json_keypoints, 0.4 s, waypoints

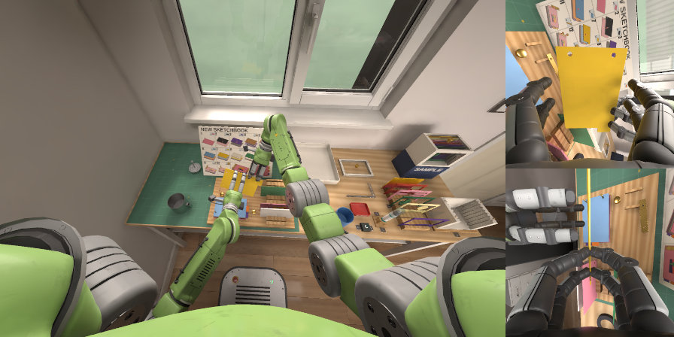R 516 16 235, -40 31 -86, 91 0 -42, 0, tips 18 -5 145, 18 6 146, -18 6 146, -18 -5 146. L 480 96 216, 91 -1 -42, 40 -31 86, 114, tips 18 65 147, 18 -65 147, -18 -65 147, -18 65 146. Base. Head 2 55. Camera 106 3 883, 58 2 -82, 4 -100 0
{"right": {"points": [563.6, -21.0, 338.0, 506.5, 16.5, 238.8, 524.6, 16.4, 230.3], "thumb": [18.5, -4.8, 145.2], "index": [18.4, 6.2, 145.7], "middle": [-18.4, 5.7, 145.9], "ring": [-18.4, -5.3, 145.6]}, "left": {"points": [371.1, 96.7, 266.5, 506.5, 75.0, 273.6, 453.3, 116.7, 158.3], "thumb": [18.4, 65.1, 147.0], "index": [18.4, -64.6, 146.8], "middle": [-18.4, -65.0, 146.8], "ring": [-18.4, 65.1, 146.4]}, "base": [0.0, 0.0, 0.000], "head": [0.042, 0.954]}

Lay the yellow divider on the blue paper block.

{"right": {"points": [563.7, -21.3, 338.2, 506.8, 16.3, 239.0, 524.9, 16.2, 230.5], "thumb": [18.5, 22.0, 127.3], "index": [18.4, -33.8, 114.7], "middle": [-18.4, -34.5, 114.4], "ring": [-18.4, 34.0, 115.2]}, "left": {"points": [385.7, 97.1, 265.4, 521.2, 75.2, 268.7, 464.9, 116.6, 155.0], "thumb": [18.4, 64.3, 147.0], "index": [18.4, -64.1, 146.7], "middle": [-18.4, -64.3, 146.8], "ring": [-18.4, 64.5, 146.4]}, "base": [0.1, 0.1, 0.000]}
